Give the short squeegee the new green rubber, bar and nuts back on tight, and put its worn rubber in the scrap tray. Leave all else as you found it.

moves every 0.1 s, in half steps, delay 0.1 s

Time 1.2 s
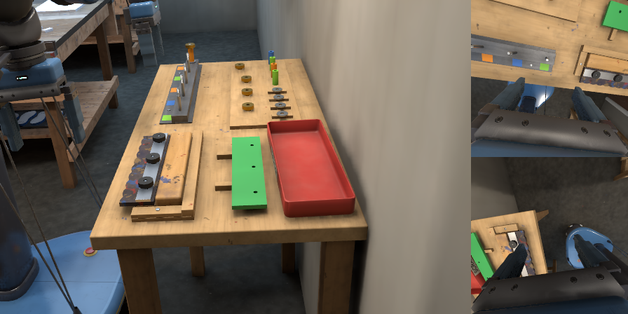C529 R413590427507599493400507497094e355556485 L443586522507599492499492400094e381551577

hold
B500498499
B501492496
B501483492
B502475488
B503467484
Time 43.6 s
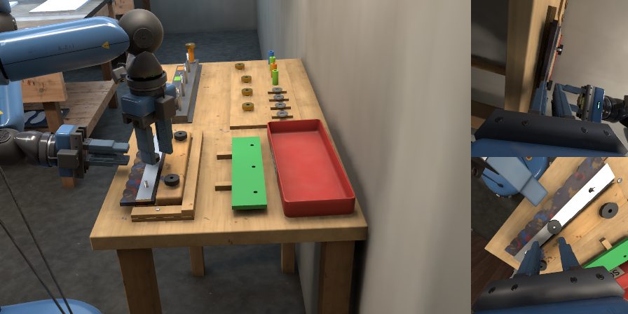C529 R452610450500600500565500576037e376547425 L436615461599511502511401503016e355564523

R491500515500610500500 L502514502500500500500
R491500515500610500500
R490500517502612500500
R491500515502610500500
R493500513500598500500
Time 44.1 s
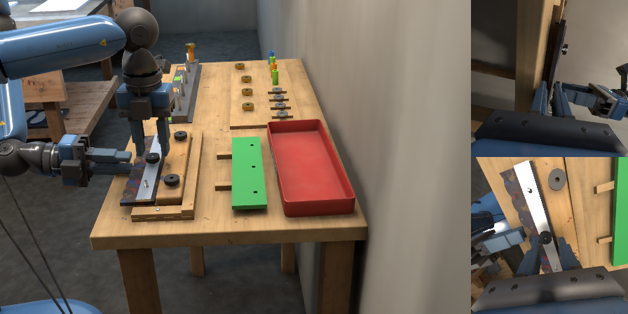C529 R449610455500600500598500480037e374548427 L436619461599510502510401500016e356564520

R495500512500580500500
R497508508500548500500
R498518502
R498522500
R500520500
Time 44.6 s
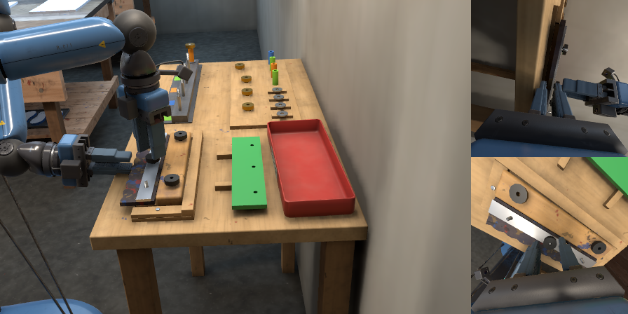C529 R448612457500600500570500428037e374548427 L436619461599510502510401500016e356564520

R500512500
hold
hold
R500498500
hold
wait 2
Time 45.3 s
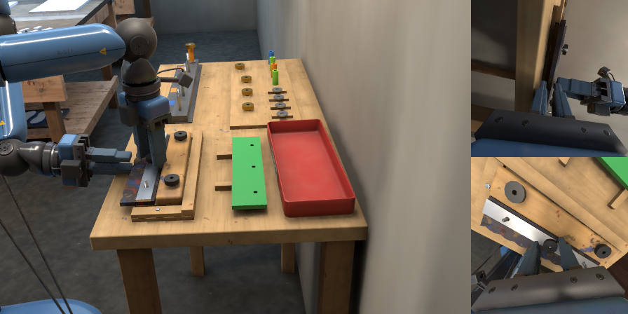C529 R448615457500600500570500429037e374548428 L436619461599510502510401500016e356564520

R502500500500500500463
hold
hold
hold
hold
hold
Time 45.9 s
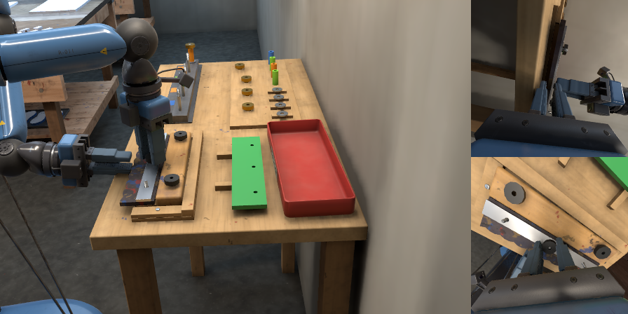C529 R448615457500600500570500429027e374547428 L436619461599510502510401500016e356564520

R498498500500494500500
R498498500500464500500
R500498500500430500500
R500500500500406500500
R500500500500392500500 L500500500
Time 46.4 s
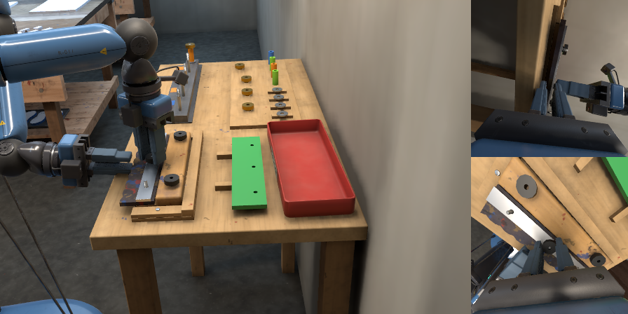C529 R448615457500600500587500451027e374547428 L436619461599510502510401500016e356564520

R500500500500388500500
R500500500500386500500
R500500500500384500500
R500500500500384500500
R502500500500386500500
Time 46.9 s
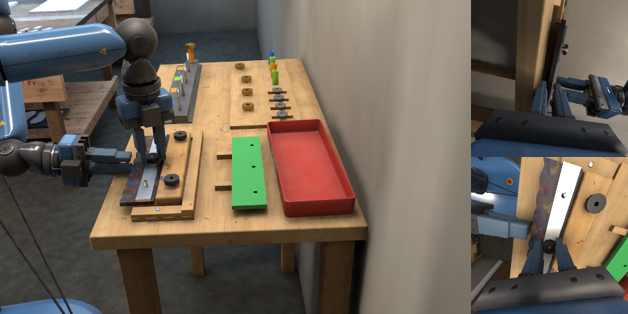C529 R448615457500600500585500553027e374547428 L436619461599510502510401500016e356564520

R502500500500386500500
R502500500500386500500
R502500500500386500500
R502500500500386500500
R502500500500384500500
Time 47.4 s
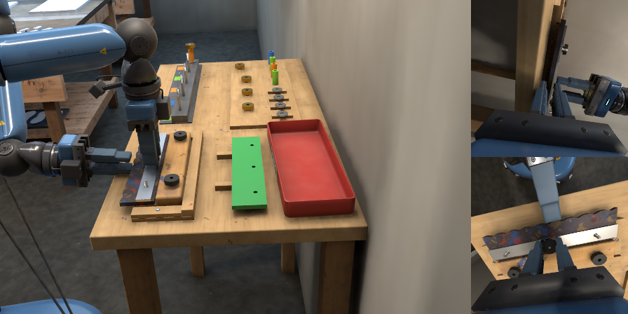C529 R448615457500600500492500600027e374547428 L436619461599510502510401500016e356564520

R502500500500386500500
R502500502500386500500
R502500502500386500500
R502500502502384500500
R502500502502384500500
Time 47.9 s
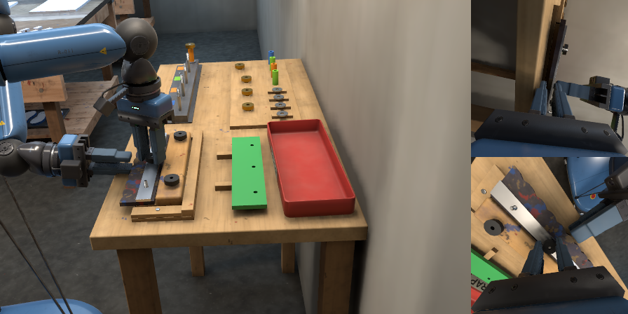C529 R448615457500600500407500538027e374547428 L436619461599510502510401500016e356564520

R500500502500386500500
R500500502500386500500
R500500502500384500500
R500500502500384500500
R500500502500388500500
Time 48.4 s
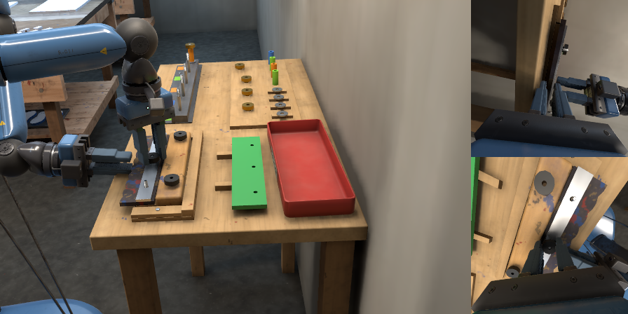C529 R448615457500600500425500434027e374547428 L436619461599510502510401500016e356564520

R500500502500400500500
R500500502500416500510
R500500502500450500508
hold
R500500500
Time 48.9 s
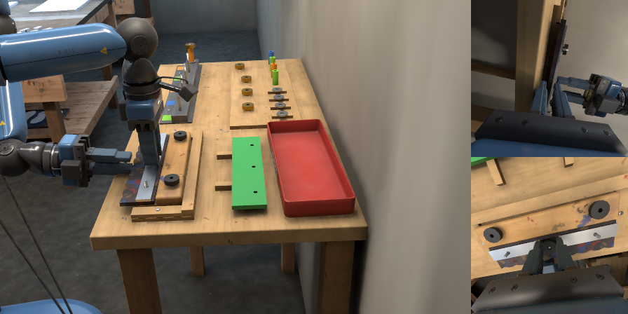C529 R448615457500600500498500400035e374547428 L436619461599510502510401500016e356564520

hold
hold
hold
hold
R498500500500536500500
R498500500500574500500
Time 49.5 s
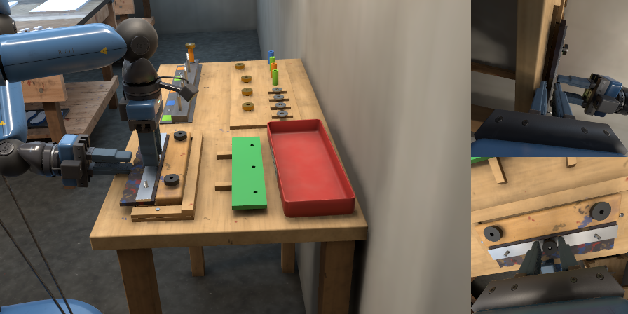C529 R448615457500600500495500400035e374547428 L436619461599510502510401500016e356564520

R500500500500596500500
R500500500500608500500
R500498500500614500500
R500498500500614500500
R500500500500614500500
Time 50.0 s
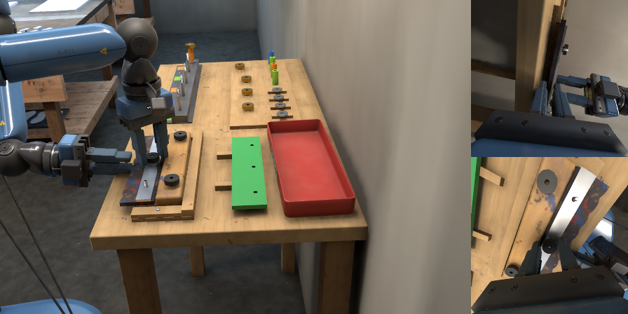C529 R448615457500600500414500449035e374547428 L436619461599510502510401500016e356564520

R500500500500614500500
R500500500500614500500
R498500500500614500500
R498500498500614500500
R500498500500614500500
